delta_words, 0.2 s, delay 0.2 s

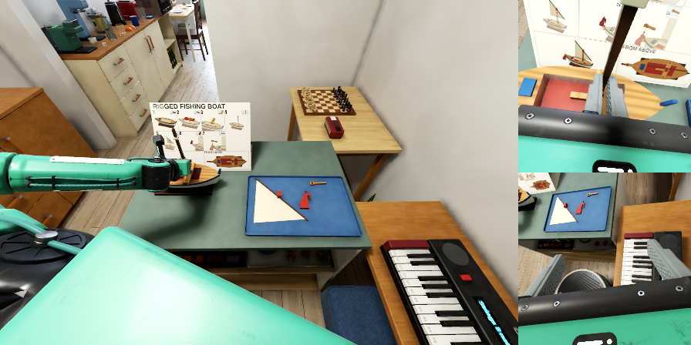R 531 250 54, -30 66 69, 95 18 25, 110. L -282 521 523, -2 57 82, 100 5 0, 7. Base. Head 23 48. Camera 686, 0 74 67, 100 0 0

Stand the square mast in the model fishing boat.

R right 0 tipaway 0 L right 2 down 2 near 2 tipaway 0 close 7 B500500500
